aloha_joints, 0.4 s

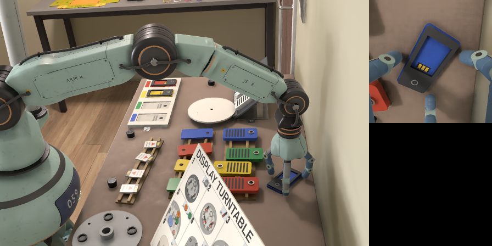R joints -10 68 50 -1 57 48, 656 118 21, 0 1 -100, 79 -61 -1, 87, tips 0 -52 146, 45 26 147, -44 26 146. Torso joints 309. Base. Camera 563 -831 803, -15 84 -53, 99 12 -10
[-0.171, 1.185, 0.873, -0.010, 0.994, 0.838, 0.61, 0.000, -0.052, 0.146, 0.045, 0.026, 0.147, -0.044, 0.026, 0.146, 0.309, 0.000, 0.000, 0.000]

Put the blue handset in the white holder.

[-0.171, 1.193, 0.872, -0.010, 0.986, 0.838, 0.59, 0.000, -0.049, 0.146, 0.043, 0.025, 0.147, -0.042, 0.024, 0.146, 0.309, 0.000, 0.000, 0.000]
